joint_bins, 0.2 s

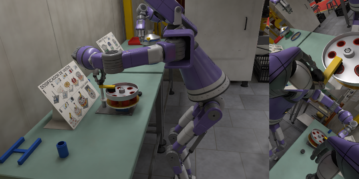R joints 68 90 -19 111 133 -95 -60, 331 -326 331, 0 0 -100, 0 100 0, 36, tips 15 21 124, 24 72 125, 6 72 125, -10 40 66. L joints 115 40 -92 78 127 -77 -78, 515 118 191, 0 -1 -100, 35 94 -1, 29, tips 23 -24 124, 23 -70 125, 4 -65 125, -10 -43 56. Torso joints 439. Base. Camera -14 1273 713, 24 -87 -43, -97 -23 -8

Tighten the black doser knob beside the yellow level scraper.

128 128 128 128 128 128 128 96 128 128 128 128 128 128 128 128 128 128 128 128 128 129 128 129 128 128 129 39 139 147 135 129 118 131 127 121 131 128 128 128 128 128 128 128
